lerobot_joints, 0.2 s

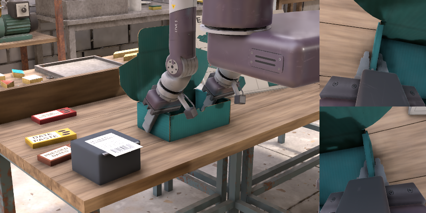R joints -14 40 78 54 19 -23 -8, 466 -115 25, 52 0 -85, 4 -100 2, 14. L joints -19 48 59 72 29 -30 -7, 454 106 24, 50 8 -86, 5 -100 -6, 19. Torso joints 857. Base. Camera -585 819 493, 77 -55 -31, -58 -81 0
{"right_j1.pos": -14.2, "right_j2.pos": 39.6, "right_j3.pos": 78.2, "right_j4.pos": 53.5, "right_j5.pos": 18.7, "right_j6.pos": -23.0, "right_j7.pos": -8.0, "right_grip.pos": 15, "left_j1.pos": -19.4, "left_j2.pos": 48.3, "left_j3.pos": 58.6, "left_j4.pos": 72.1, "left_j5.pos": 28.8, "left_j6.pos": -29.6, "left_j7.pos": -7.3, "left_grip.pos": 21, "t1.pos": 856.7, "forward.pos": 0.0, "left.pos": 0.0, "turn_left.pos": 0.0}

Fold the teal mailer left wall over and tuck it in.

{"right_j1.pos": -14.6, "right_j2.pos": 41.0, "right_j3.pos": 78.6, "right_j4.pos": 52.7, "right_j5.pos": 19.3, "right_j6.pos": -25.4, "right_j7.pos": -8.4, "right_grip.pos": 9, "left_j1.pos": -18.8, "left_j2.pos": 47.6, "left_j3.pos": 59.7, "left_j4.pos": 71.4, "left_j5.pos": 25.6, "left_j6.pos": -31.4, "left_j7.pos": -4.9, "left_grip.pos": 8, "t1.pos": 855.4, "forward.pos": 0.0, "left.pos": 0.0, "turn_left.pos": 0.0}
